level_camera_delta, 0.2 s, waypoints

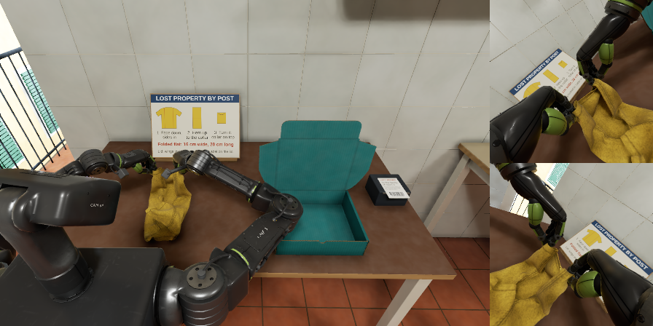R -246 637 797, -20 93 30, -51 -36 78, 0, tips 13 51 120, 22 57 126, 3 56 125, -13 50 122, -28 53 109. L -360 634 797, 21 93 30, -53 37 -76, 0, tips 14 -50 120, 20 -58 125, 4 -53 123, -13 -52 122, -28 -53 109. Base. Camera 1572, 0 60 80, 100 1 0

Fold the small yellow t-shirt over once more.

R500495492501500500500t508530480i497475488m501489494r500501500l500501500 L499494492501500500500t507471480i500524489m501508496r500500500l500500500 B455501500
